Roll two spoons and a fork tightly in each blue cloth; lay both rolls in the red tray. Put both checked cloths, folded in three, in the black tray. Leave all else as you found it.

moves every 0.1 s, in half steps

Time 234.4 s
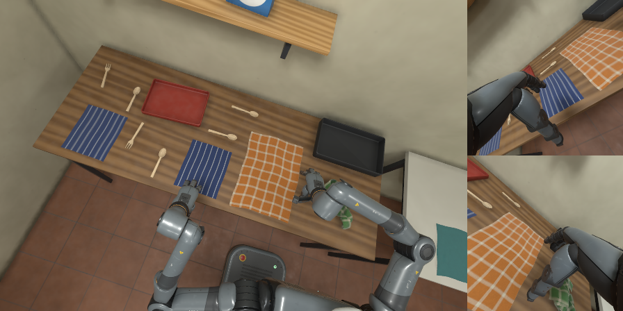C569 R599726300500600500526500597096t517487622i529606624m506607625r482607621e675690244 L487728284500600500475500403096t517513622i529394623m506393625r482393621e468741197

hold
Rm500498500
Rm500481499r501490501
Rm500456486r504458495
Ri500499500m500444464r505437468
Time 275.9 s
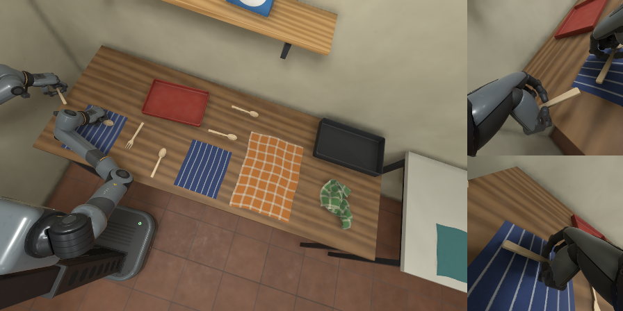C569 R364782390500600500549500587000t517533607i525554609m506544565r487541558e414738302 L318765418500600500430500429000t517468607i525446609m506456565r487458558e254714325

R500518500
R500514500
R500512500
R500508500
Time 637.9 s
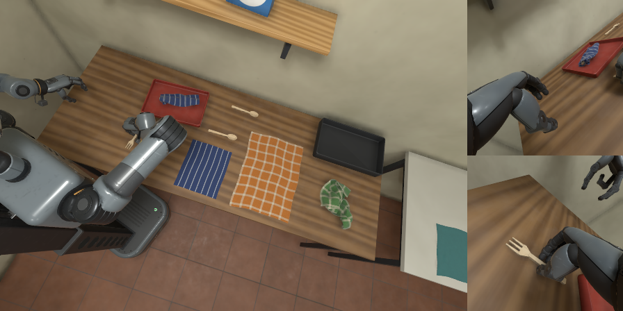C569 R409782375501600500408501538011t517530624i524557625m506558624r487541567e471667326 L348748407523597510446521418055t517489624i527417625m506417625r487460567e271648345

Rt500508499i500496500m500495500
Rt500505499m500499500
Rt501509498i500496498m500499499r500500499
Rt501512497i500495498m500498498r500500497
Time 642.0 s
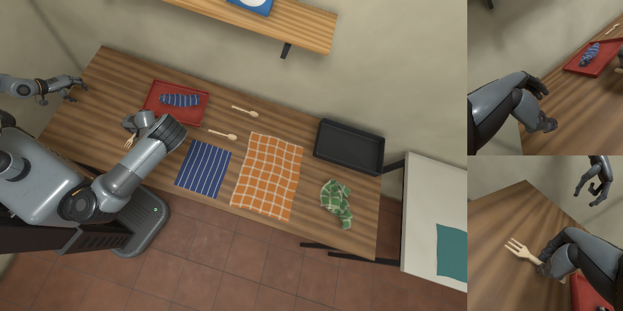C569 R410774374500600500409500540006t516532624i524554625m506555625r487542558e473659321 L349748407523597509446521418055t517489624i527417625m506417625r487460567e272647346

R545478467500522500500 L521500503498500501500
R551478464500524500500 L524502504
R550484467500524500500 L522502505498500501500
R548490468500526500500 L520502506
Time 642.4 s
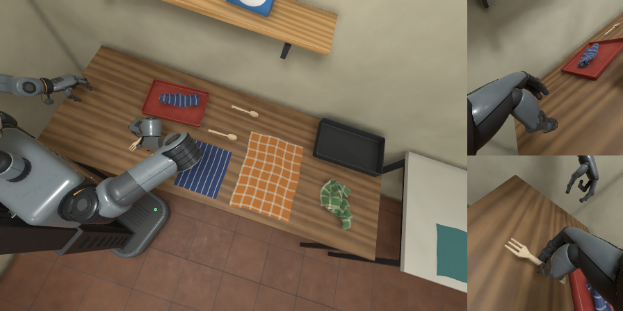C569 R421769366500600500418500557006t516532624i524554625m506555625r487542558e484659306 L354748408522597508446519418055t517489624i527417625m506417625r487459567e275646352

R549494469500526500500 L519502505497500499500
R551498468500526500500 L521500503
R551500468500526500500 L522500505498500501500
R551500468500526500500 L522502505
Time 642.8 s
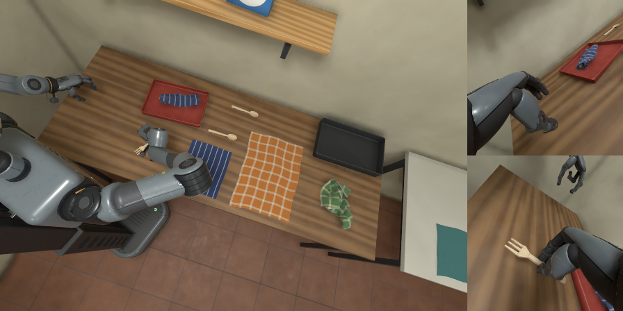C569 R432769359500600501431500572006t516532624i524554625m506555625r487542558e493664289 L359748409522597506446518418055t517489624i527417625m506417625r487459567e276647357

R550500471498526501500 L522502505498502501500
R550500471498526501500 L522502505
R550500471500526500500 L520502506498500501500
R549500469500526500500 L522500505
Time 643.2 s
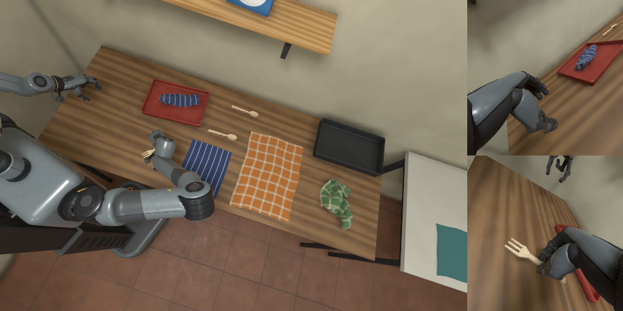C569 R441769354500600500444500583006t516532624i524554625m506555625r487542558e495667273 L363749410522598505445516418055t517489624i527417625m506417625r487459567e277648362

R552502470500526500500 L523500502498500501500
R552500470500526500500 L521502503
R551500468499526498500t503511497m500496498r500501500 L522502505498500501500
R549500469500526500500 L523500507
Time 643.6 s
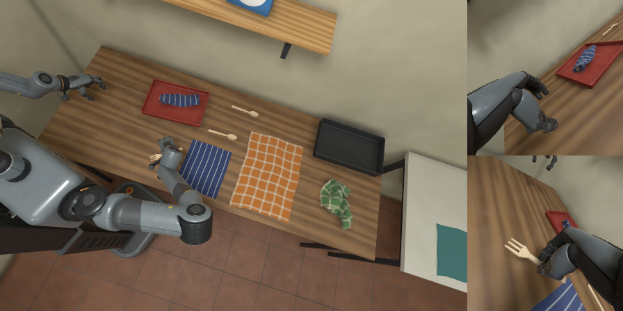C569 R454769346500600500464500593006t516532624i524554625m506555625r487542558e495669258 L368749412521598504445515418055t517489624i527417625m506417625r487459567e278651366

R549500472500526500500 L522500505497500499500
R552502470500526500500 L522500505
R552500470500526500500 L522502505
R551500468500526500500 L522502505498500501500
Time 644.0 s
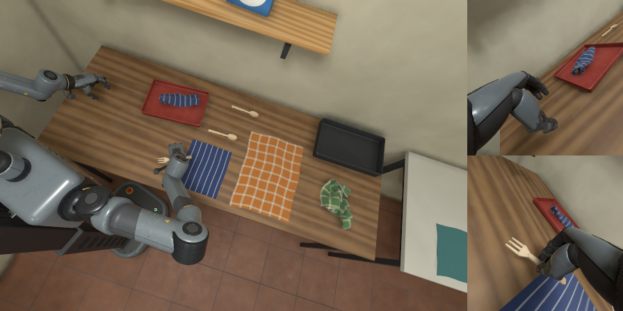C569 R465769340500600500483500598006t517532624i524554625m506555624r487543558e491669246 L373749413521598502445514418055t517489624i527417625m506417625r487460567e277657369

R549500469500526500500 L520500506
R549502469499526498500 L520500506
R550500471499526498500 L520500506498500501500
R552502470500526500500 L522502505e492554514
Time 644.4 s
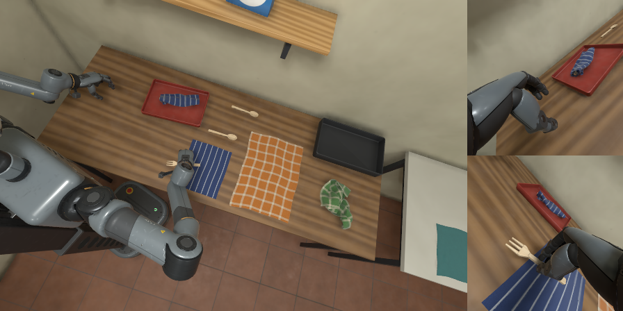C569 R475769333500600500502500600006t517532624i524554625m506555624r487543558e487668238 L378750414520598500445512417055t517489624i527417625m506417625r487459567e276666372

R551506468500526500500t501511497 L522502505e491560512
R550510467500524500500 L520500506498500501500e496556512
R549512465500522500500 L522500505498502501500e501550513
R549518465500522500500 L522500505e506548513
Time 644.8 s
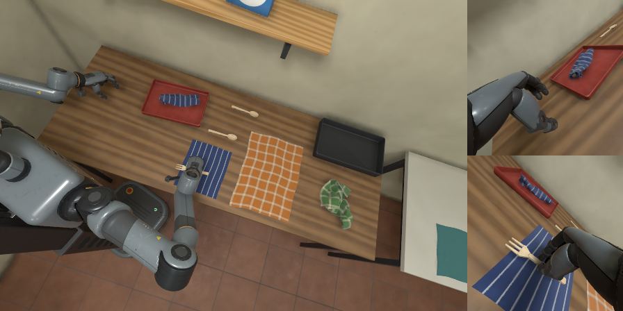C569 R486771326500600500520500598006t517532624i524554625m506555624r487543558e484666233 L382750415520598499444510418055t517489624i527417625m506417625r487459567e275678375

R545524467500522500500 L522500505498500501500e507542515
R534530474500516500500 L520500506
R521534485500508500500 L517502504
R510530494 L511502503
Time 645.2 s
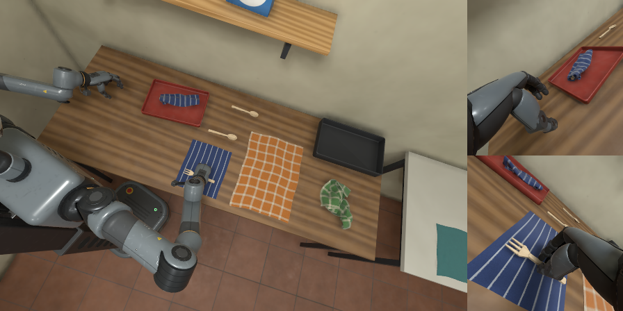C569 R494777320501600500532500595006t517532624i524554625m506555624r487543558e484667233 L387750416519598498444509418055t517489624i527417625m506417625r487460567e277685378

R503522498 L508500502
R500516500
R497514499
R498512501
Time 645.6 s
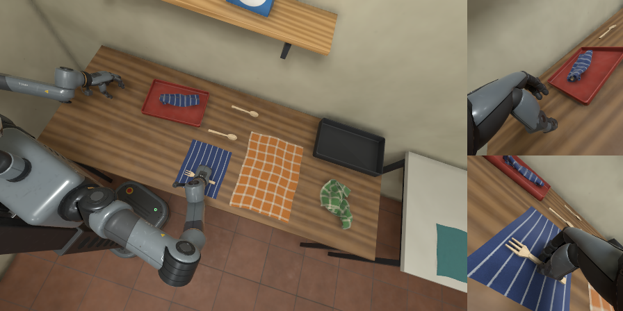C569 R494781320500600500532500595006t517532624i524554625m506555624r487543558e486669235 L388750416519598498444509418055t517489624i527417625m506417625r487460567e277687379

R500508500
R500504500
hold
R500500500
hold
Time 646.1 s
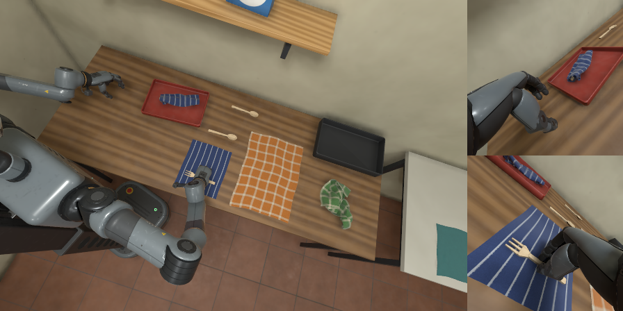C569 R494782320500600500532500595006t517532624i524554625m506555624r487543558e487670236 L388750416519598498444509418055t517489624i527417625m506417625r487460567e277687379

Rt500508498i500496498m500497498
Rt500503500i500499500m500499500
Rt500499500i500501500m500501500
Rt500499500i500501500m500501500
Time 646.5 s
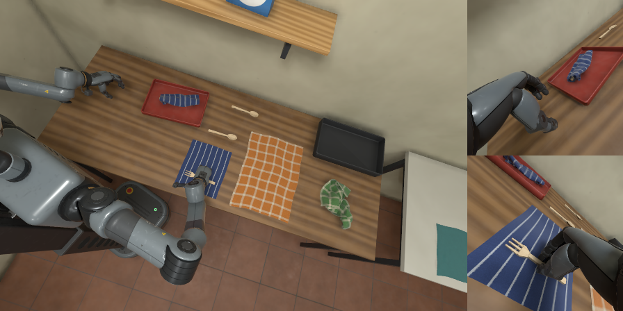C569 R494782320500600500532500595008t517531625i524556626m506555625r487543558e487670236 L388750416519598498444509418055t517489624i527417625m506417625r487460567e277687379

Rt500498500i500502500m500502500
Rt500498500i500502500m500503500
Rt500495500i501507500m500506500r500499501
Rt500494499i501512500m500510500r500499504
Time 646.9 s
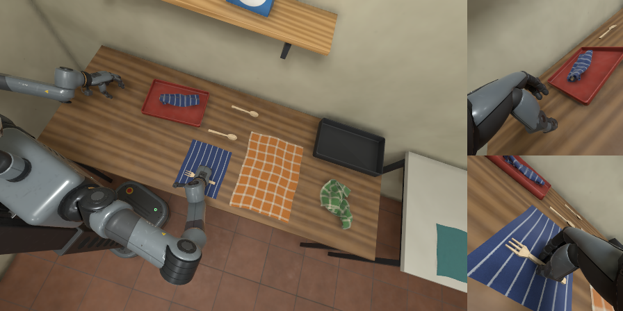C569 R494782320500600500532500595017t517527625i525560625m506560625r487542559e487670236 L388750416519598498444509418055t517489624i527417625m506417625r487459567e277687379

Rt500497499i501509499r500498506
Rt500500499r500499506
Rr500499505
hold
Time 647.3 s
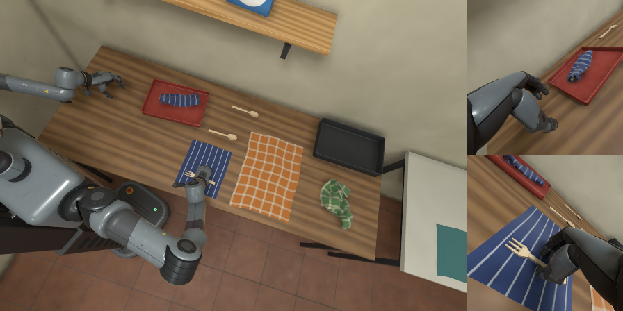C569 R494782320500600500532500595025t517526624i525567624m506567625r487540566e487670236 L388750416519598498444509418055t517489624i527417625m506417625r487460567e277687379

hold
hold
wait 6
R500486500
R501472502
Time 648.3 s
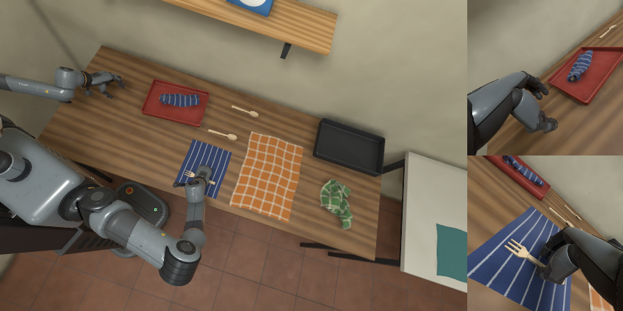C569 R494781320500600500532500595025t517526624i525567624m506567625r487540566e486669235 L388750416519598498444509418055t517489624i527417625m506417625r487460567e277687379

R501456506
R507448515
R515460531
R521478548
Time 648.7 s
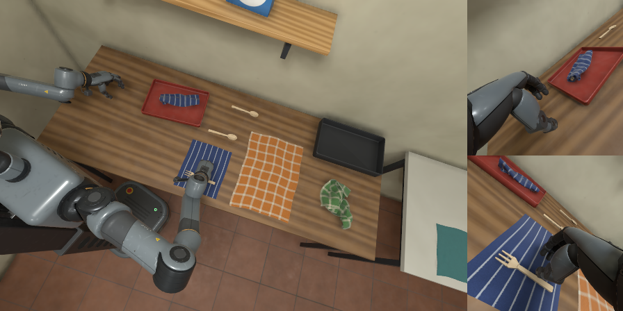C569 R496772323500600500532500595025t517526624i525567624m506567625r487540566e484666232 L388750416519598498444509418055t517489624i527417625m506417625r487460567e277687379

R526492557
R529496558
R527494559500498500500
R525494560
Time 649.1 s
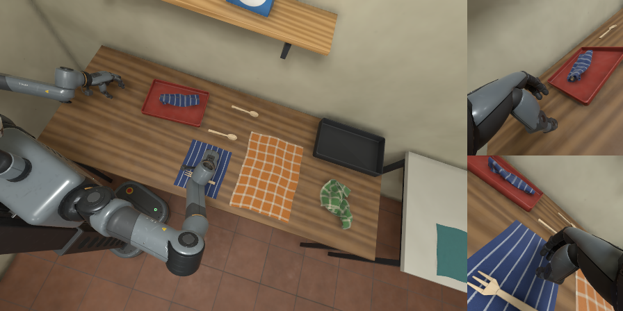C569 R502771336500600500531500595025t517526624i525567624m506567625r487540566e489669241 L388750416519598498444509418055t517489624i527417625m506417625r487460567e277687379

R526494557
R529494558e519500554
R527496559
R527494559
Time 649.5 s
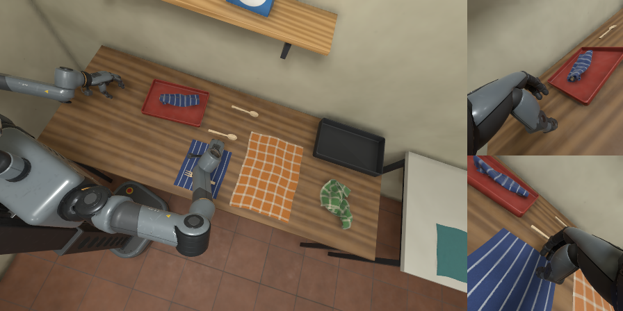C569 R508769348500600500531500595025t517526624i525567624m506567625r487540566e493669252 L388750416519598498444509418055t517489624i527417625m506417625r487460567e277687379

R526496557
R526494557
R526496557
R526496557
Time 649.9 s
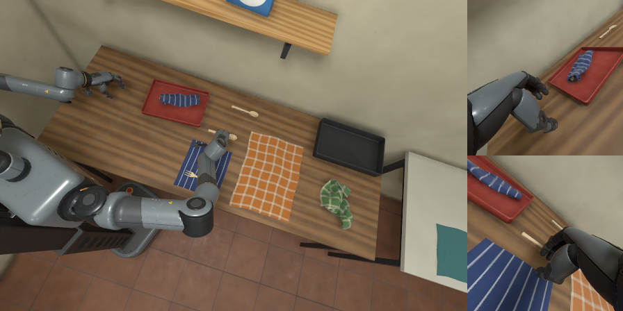C569 R514769362500600500531500595025t517526624i525567624m506567625r487540566e496670264 L388750416519598498444509418055t517489624i527417625m506417625r487460567e277687379

R527494559500498500500
R527496559e497490568
R526504557e494494570
R523514552e495510560
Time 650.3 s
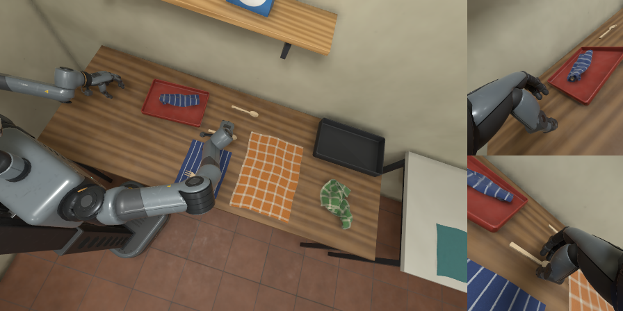C569 R520769375500600500530500595025t517526624i525567624m506567625r487540566e495668279 L388750416519598498444509418055t517489624i527417625m506417625r487460567e277687379

R516526537e499530540
R508534521e501534521
R505532508
R503520505
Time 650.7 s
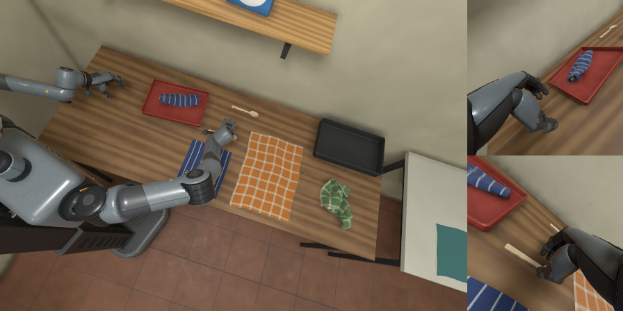C569 R522776379500600500530500595025t517526624i525567624m506567625r487540566e495674286 L388750416519598498444509418055t517489624i527417625m506417625r487459567e277687379

R502510503
hold
R500500500
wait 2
R500502500
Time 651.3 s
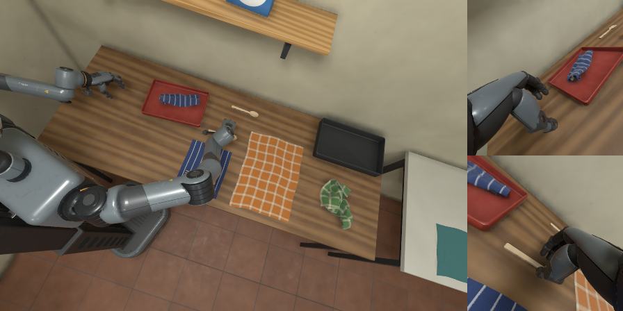C569 R522776379500600500530500595025t517526624i525567624m506567625r487540566e495675286 L388750416519598498444509418055t517489624i527417625m506417625r487460567e277687379

R498506501
R499512503500498500500
R499516503
R499518503
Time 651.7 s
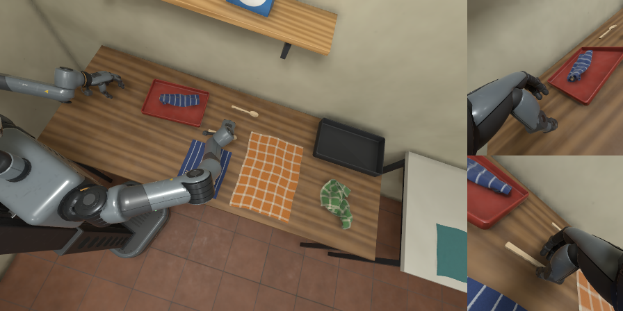C569 R522779380500600500529500596025t517526624i525567624m506567625r487540566e495677287 L388750416519598498444509418055t517489624i527417625m506417625r487460567e277687379

R499516503
R499514503500498500500
R499512503
R501508502
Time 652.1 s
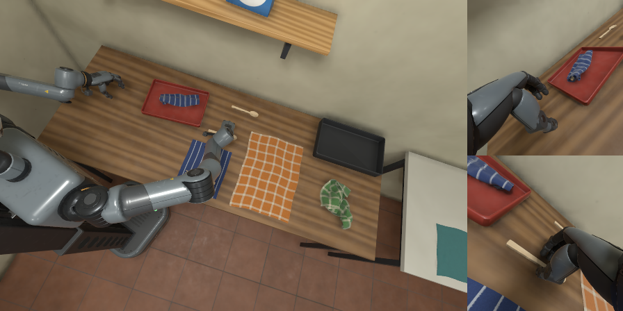C569 R522782380500600500528500596025t517526624i525567624m506567625r487540566e495680289 L388750416519598498444509418055t517489624i527417625m506417625r487459567e277687379

R500506500
hold
hold
hold
Rt500503500i500498500m500497500
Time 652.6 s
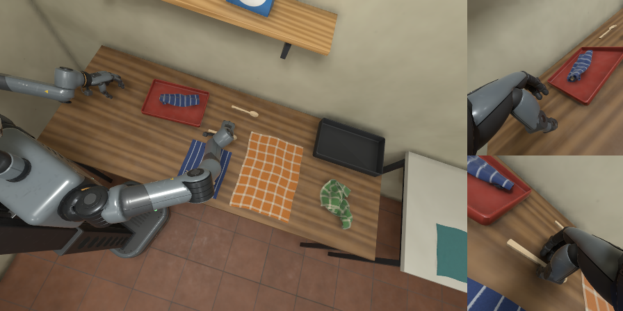C569 R522783380500600500528500596024t516526623i525567624m506567625r487540566e495680289 L388750416519598498444509418055t517489624i527417625m506417625r487460567e277687379

Rt500505500i500496500m500495500
Rm500495500
Rt501505500i500496500m500494500
Rt501505500i500496500m500494500
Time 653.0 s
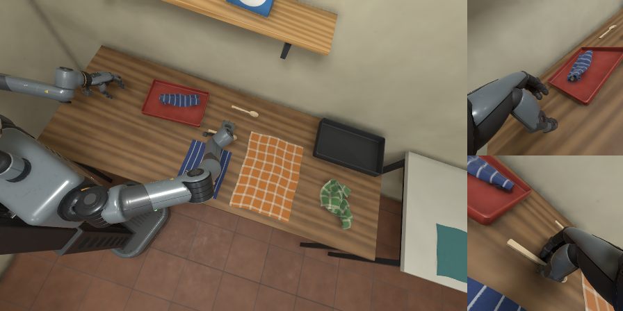C569 R521782380500600500528500596015t516530624i525563624m506561625r487540566e495680289 L388750416519598498444509418055t517489624i527417625m506417625r487459567e277687379

Rt500505500i500496500m500494500
Rt500505500i500496500m500494500
Rt500506500i500495500m500494500
Rt500501499i500495500m500499499
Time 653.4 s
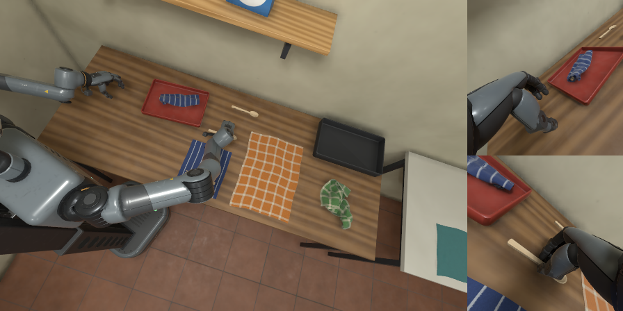C569 R521782380500600500528500596007t516533625i524558625m506556626r487540566e495680289 L388750416519598498444509418055t517489624i527417625m506417625r487460567e277687379

Ri500495500m500500499
Rt501505499i500499500m500497499
Rt501510498i500499499m500494498r500500499
Rt501512498i500498499m500494498r500500497
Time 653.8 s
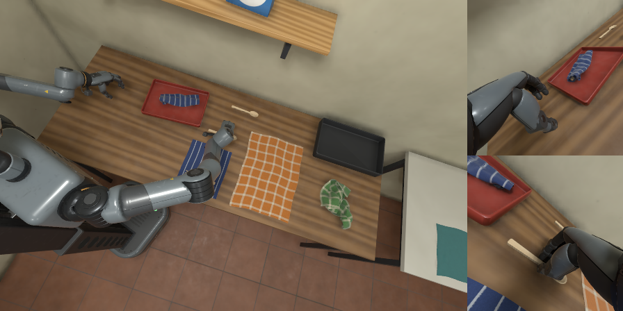C569 R521782380500600500528500596007t516533624i524557625m506555625r487540566e495680289 L388750416519598498444509418055t517489624i527417625m506417625r487460567e277687379

hold
Ri500496499r500500497
Rr500500497
hold
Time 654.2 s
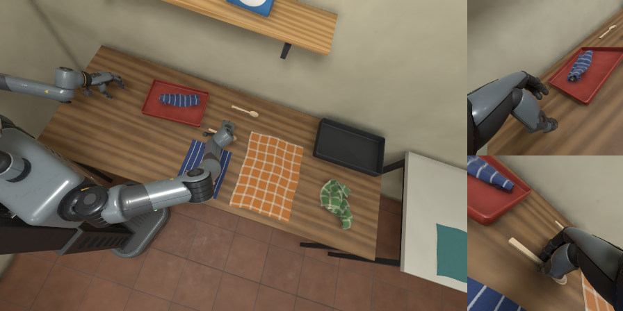C569 R521782380500600500528500596006t517534624i524557625m506555625r487540563e495680289 L388750416519598498444509418055t517489624i527417625m506417625r487460567e277687379

Ri500496498r500500497
hold
hold
Rr500501498
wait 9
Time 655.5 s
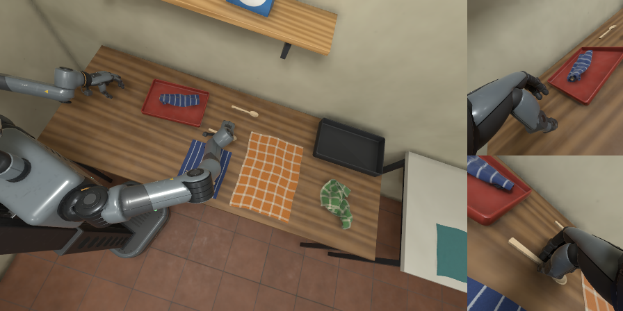C569 R521782380500600500528500596006t517534624i524557624m506555625r487541558e495680289 L388750416519598498444509418055t517489624i527417625m506417625r487460567e277687379

R500494500
R500486500
R501480502
R502478499
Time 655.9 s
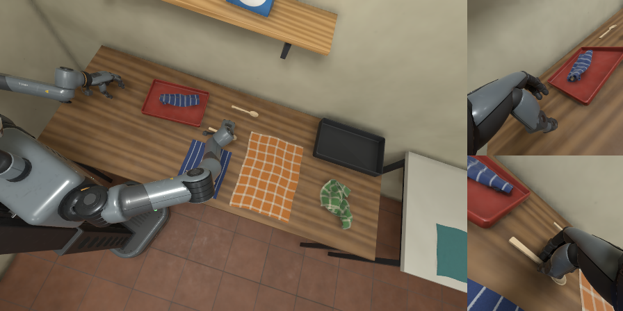C569 R521780381500600500528500596005t517534624i524557624m506555625r487541558e495678288 L388750416519598498444509418055t517489624i527417625m506417625r487460567e277687379

R500478500
R499478498
R497478495
R494476490
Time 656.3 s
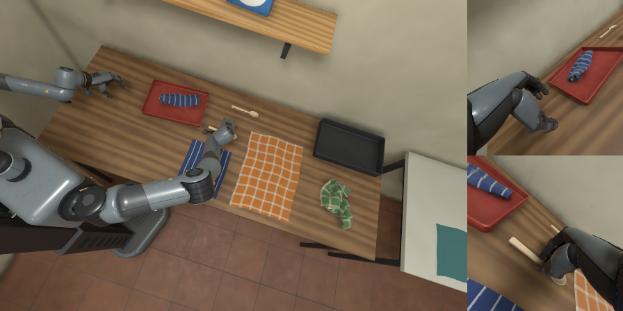C569 R521775380500600500528500596005t517534624i524557624m506555625r487541558e495674287 L388750416519598498444509418055t517489624i527417625m506417625r487460567e277687379

R487472475
R481470462
R478480453
R475492448
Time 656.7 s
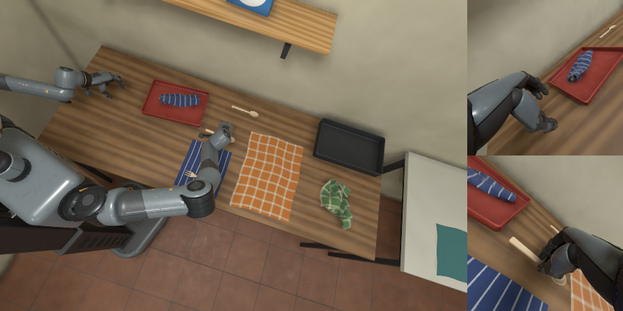C569 R517770371500600500528500596005t517534624i524557624m506555625r487541558e496671277 L388750416519598498444509418055t517489624i527417625m506417625r487459567e277687379

R473500446500502500500
R475500448
R475502448
R473502446
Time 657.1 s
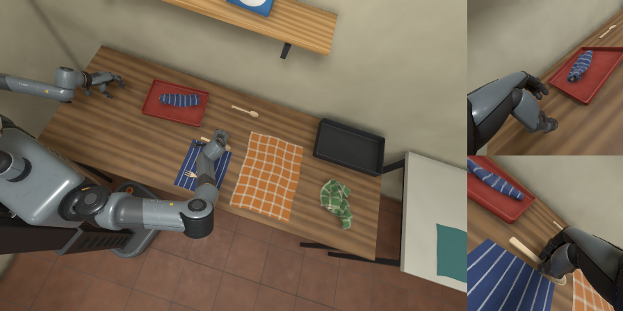C569 R512770361501600500529500596005t517534624i524557624m506555625r487541558e496672264 L388750416519598498444509418055t517489624i527417625m506417625r487460567e277687379

R473502446
R475500448501502502500
R475500448
R475502445
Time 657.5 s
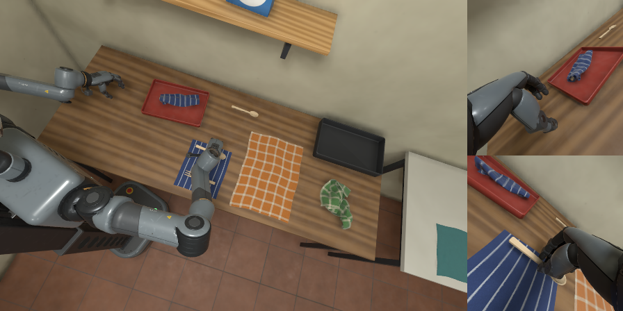C569 R506770350500600501530499595005t517534624i524557624m506555625r487541558e494672252 L388750416519598498444509418055t517489624i527417625m506417625r487459567e277687379

R475502445498502501500
R475500448
R475500448
R475504448500500500500
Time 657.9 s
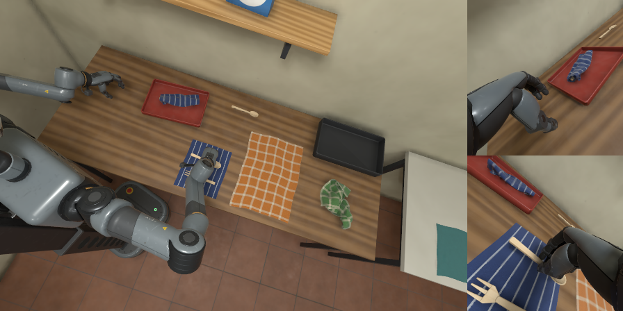C569 R501770338500600500531500595005t517534624i524557624m506555625r487541558e490670242 L388750416519598498444509418055t517489624i527417625m506417625r487460567e277687379

R476512449
R479520454500502500500t500509497m500495498r500501500
R484530467
R490536480
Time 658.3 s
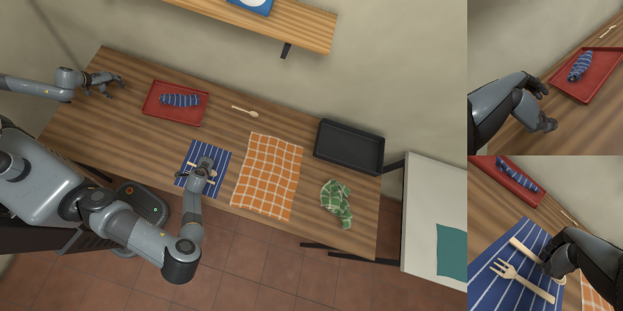C569 R496775328501600500532499595006t516534624i524557624m506555626r487542558e487669237 L388750416519598498444509418055t517489624i527417625m506417625r487459567e277687379

R494532490
R497522492
hold
R499502498
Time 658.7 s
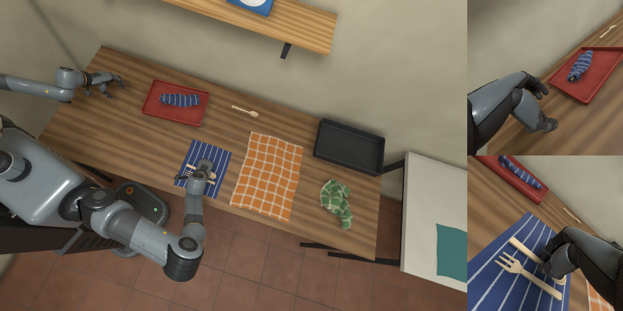C569 R495779327500600500532500595006t516534624i524557624m506555626r487542558e488671237 L388750416519598498444509418055t517489624i527417625m506417625r487459567e277687379

hold
hold
R501502502500498500500
R500502500500496500500
R500504500500494500500
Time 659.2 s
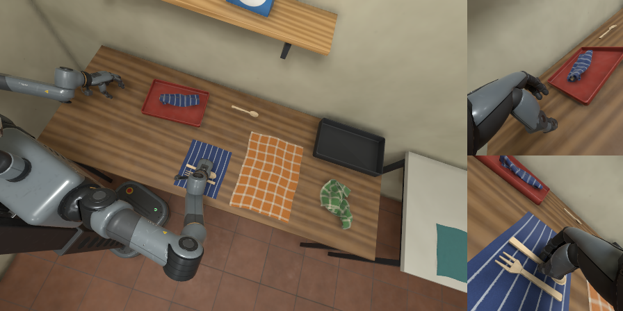C569 R495779327500600500531500595006t516534624i524557624m506555626r487542558e488671238 L388750416519598498444509418055t517489624i527417625m506417625r487460567e277687379

R500504500500494500500
R499506498500492500500
R501506497500492500500
R500506500500494500500
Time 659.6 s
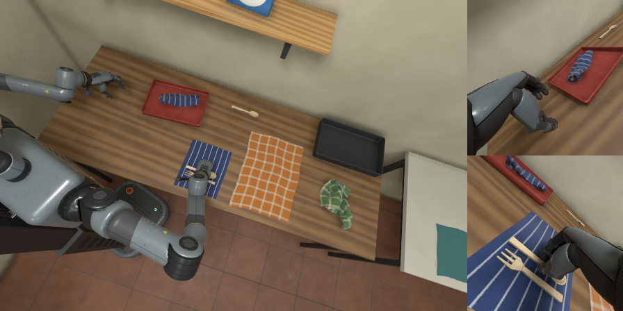C569 R495780327500600500526500597006t516534624i524557624m506555626r487542558e488672238 L388750416519598498444509418055t517489624i527417625m506417625r487460567e277687379

R501506502500496500500
R500506500
R500506500
R500506500
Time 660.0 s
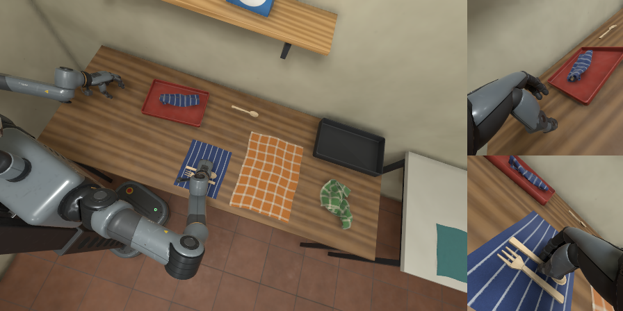C569 R495782327500600500524500597006t516534624i524557624m506555626r487542558e489673238 L388750416519598498444509418055t517489624i527417625m506417625r487460567e277687379

hold
hold
hold
Rt500505499i500498500m500498499
Rt500501500i500499500m500499500
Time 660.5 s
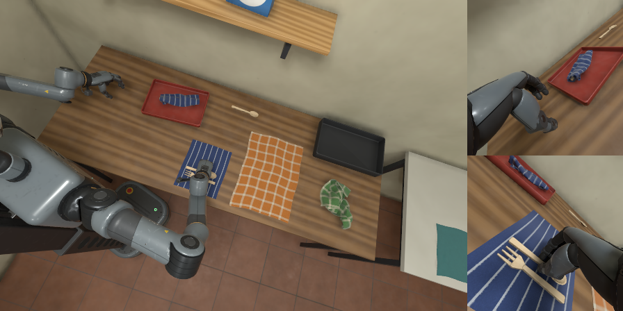C569 R495782327500600500524500597006t516534624i524557625m506555626r487542558e489673239 L388750416519598498444509418055t517489624i527417625m506417625r487460567e277687379

Rt500499500i500501500m500501500
Rt500499500i500502500m500502500
Rt500498500i500503500m500503500
Rt500497500i500503500m500503500
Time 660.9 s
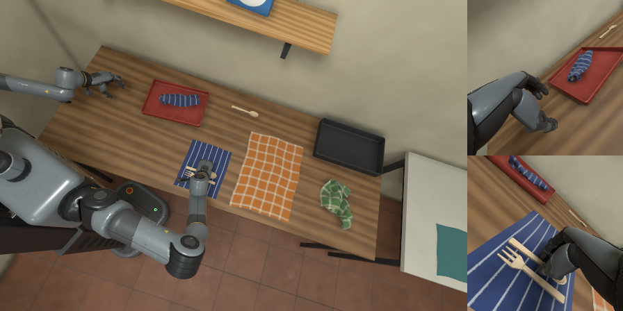C569 R495782327500600500524500597010t516532624i525559625m506558626r487542558e489673239 L388750416519598498444509418055t517489624i527417625m506417625r487460567e277687379

Rt500494499i501507500m500509499r500499503
Rt500497499i500505500m500507499r500499505
Rr500499505
Rr500499505
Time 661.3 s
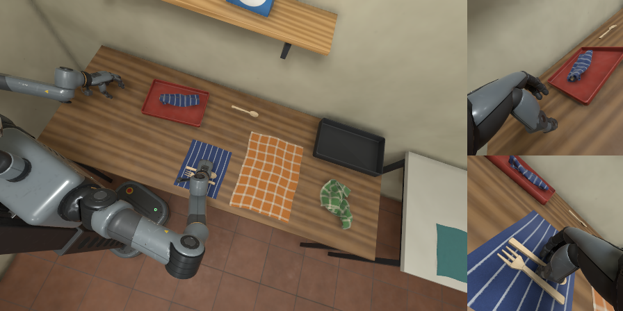C569 R495782327500600500524500597020t516528624i525565625m506565625r487541562e489673239 L388750416519598498444509418055t517489624i527417625m506417625r487459567e277687379

Rr500499504
hold
hold
Rt501500500
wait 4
